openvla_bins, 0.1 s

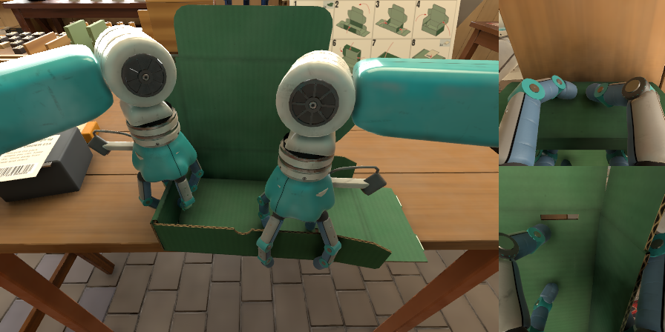R 61 107 352, -2 83 55, -73 37 -57, 80, tips 0 -46 123, 47 0 123, 0 47 123, -46 0 123. L -116 54 399, 2 75 67, -66 -49 57, 12, tips 0 15 118, 16 0 119, 0 -11 117, -11 0 117. Base. Head 0 42. Camera 335, 0 -74 -67

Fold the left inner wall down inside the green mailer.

128 128 128 128 128 128 162 128 128 128 128 128 128 128 128 128 128 128 128 128 127 127 128 128 130 11 128 136 132 138 128 134 128 118 134 118 128 134 128 128 128 128 128
